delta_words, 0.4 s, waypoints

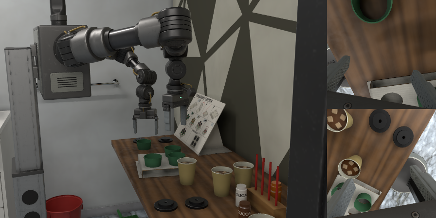R 43 327 1332, 0 100 0, -59 0 -80, 93. L -100 488 1845, 0 100 0, 97 0 -24, 102. Base. Camera 614, 0 20 98, 100 1 0

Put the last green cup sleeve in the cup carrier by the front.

R near 1 tipaway 0 L left 16 down 21 away 96 tipaway 0
